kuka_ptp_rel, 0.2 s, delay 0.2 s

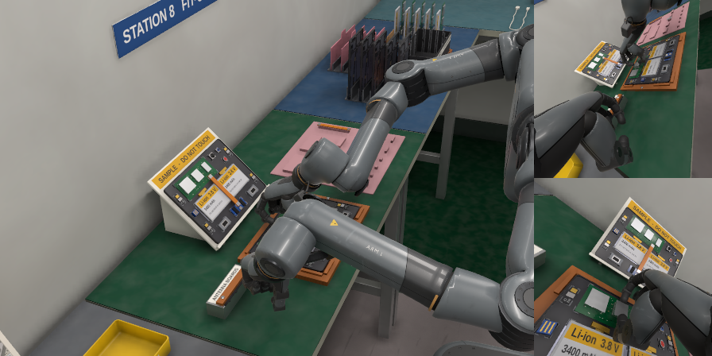R joints 75 9 -82 78 38 -87 104, 581 148 26, 1 -1 -100, 97 -25 1, 10, tips 17 27 108, 25 63 109, 6 44 64, -14 42 57. L joints -2 67 11 106 91 -74 -36, 501 428 76, 0 -1 -100, -70 71 0, 9, tips 17 -28 107, 26 -64 109, 6 -44 74, -13 -40 66. Torso joints 587. Base. Camera 184 1219 869, 31 -79 -53, -94 -34 -5

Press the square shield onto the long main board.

R: PTP_REL {A1 -0.13, A2 -0.41, A3 -0.12, A4 -0.73, A5 -0.05, A6 0.03, A7 0.30}
R: GRIP(0.0)
R: SET_ring({ring_x -0.2, ring_y 1.7, ring_z -0.4})
L: PTP_REL {A1 0.08, A2 0.00, A3 -0.08, A4 -0.07, A5 0.00, A6 0.00, A7 -0.01}
L: GRIP(9.7)
